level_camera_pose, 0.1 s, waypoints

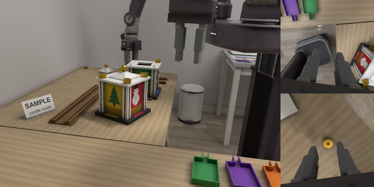R -38 264 1255, 0 100 0, 74 0 67, 38. L 112 97 563, 0 100 0, -90 0 44, 32. Base. Camera 314, 1 32 95, 100 -3 0
R490566564500600500574500567038 L528524391500600500410500544032 B500500500

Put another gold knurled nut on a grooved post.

R491570564500600500574500567038 L528524390499600500410499545032
